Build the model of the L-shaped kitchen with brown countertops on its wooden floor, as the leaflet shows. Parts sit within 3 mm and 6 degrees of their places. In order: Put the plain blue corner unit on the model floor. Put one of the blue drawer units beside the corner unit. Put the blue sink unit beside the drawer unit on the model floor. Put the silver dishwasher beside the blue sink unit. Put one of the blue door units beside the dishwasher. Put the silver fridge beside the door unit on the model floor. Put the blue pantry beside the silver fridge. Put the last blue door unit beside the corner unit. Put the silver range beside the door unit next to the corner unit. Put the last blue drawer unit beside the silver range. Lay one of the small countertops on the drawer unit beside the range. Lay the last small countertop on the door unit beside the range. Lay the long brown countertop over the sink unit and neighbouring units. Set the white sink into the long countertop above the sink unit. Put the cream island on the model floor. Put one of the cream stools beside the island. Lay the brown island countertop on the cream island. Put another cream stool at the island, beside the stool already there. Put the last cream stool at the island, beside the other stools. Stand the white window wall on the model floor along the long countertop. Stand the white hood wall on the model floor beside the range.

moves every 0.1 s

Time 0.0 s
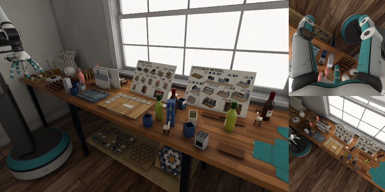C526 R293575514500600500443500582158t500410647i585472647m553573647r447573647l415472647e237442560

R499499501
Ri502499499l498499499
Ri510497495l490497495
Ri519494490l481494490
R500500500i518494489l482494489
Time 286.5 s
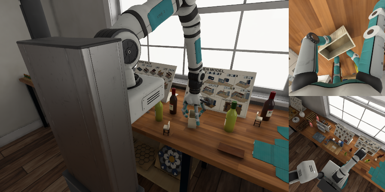C526 R569638451500600500405500532057t500464647i609465633m522530647r478530647l389464631e538481423

R500501499t500506500m494491500r505494500
Rm497496500r504495500
Rt500506497i503499497m498498498r502496498l499499499
R500500499t500512495i500500499m497495496r504493496l502500501
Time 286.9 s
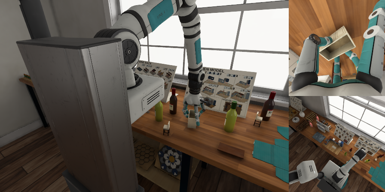C526 R569638451500600500405500532050t500467647i609465633m519527647r481527647l389464631e539481423

Rt500516493i497501503m495491495r506490494l505501504
Rt500514494i495501504l506502505
Ri495501503m495490497r505489496l506502505
R499497499i496501503l506502505
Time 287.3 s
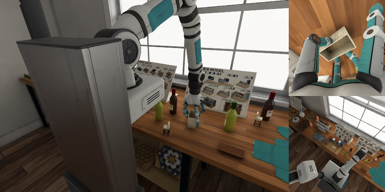C526 R569638451500600500405500532049t500468646i602467638m518527646r482527646l396466637e539482423

R499490499i495502503m496490497l506502504
R500482499i494502504r504489496l505502504
R500472499
R500463499i495502503l503501502
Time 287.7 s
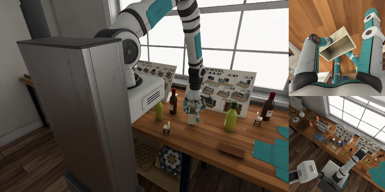C526 R569629450500600500405500532049t500468646i597469642m518527646r482527646l401468641e536476421

R500453499r503489496l500500499
R500446499
R500440500i498501501m497490496l502501501
R500437500i498501501l506502503
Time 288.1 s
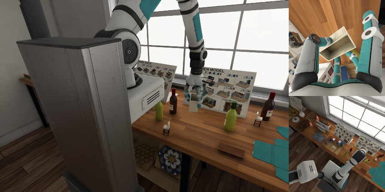C526 R569605451500600500405500532048t500468646i593470644m518527646r481526646l403468641e528460413

R499436500
R495438501500499501500i498500501r503489496l505502503
R481448508500494501500i498500501l504501502
R466462517500489500500
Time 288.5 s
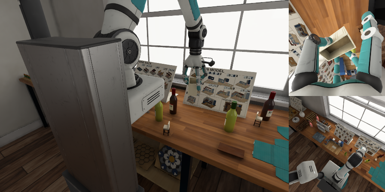C526 R563581453500600501403500526048t500468646i591470644m518526646r481526646l409471645e515447403

R452480524499485500500m498489496
R446494527500484501500
R443501528500482501500
R444502527500481501500
